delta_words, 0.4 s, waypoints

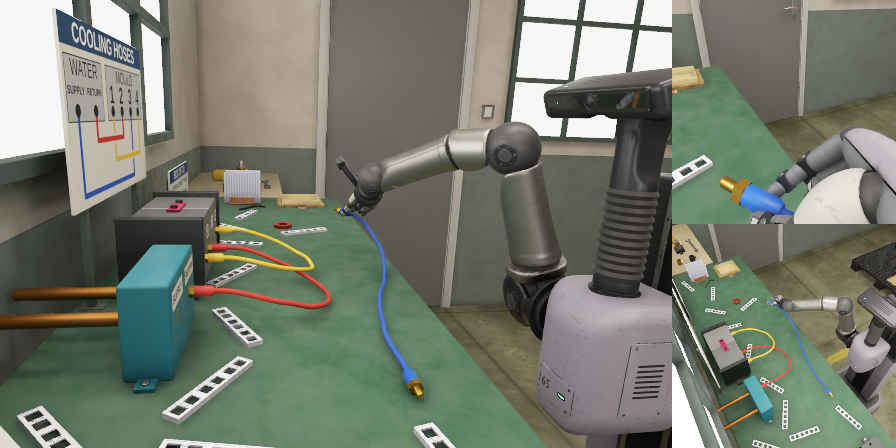R 39 232 1136, -58 66 48, 63 -2 77, 6, tips 12 25 104, 13 49 105, 5 38 52, -9 36 47. Base. Camera 1184, 1 23 97, 100 -4 0

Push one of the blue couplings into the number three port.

R left 91 up 12 near 79 tipnear 1 ccw 25 close 6t503513496i502487495m500500500r500500500 B500500500
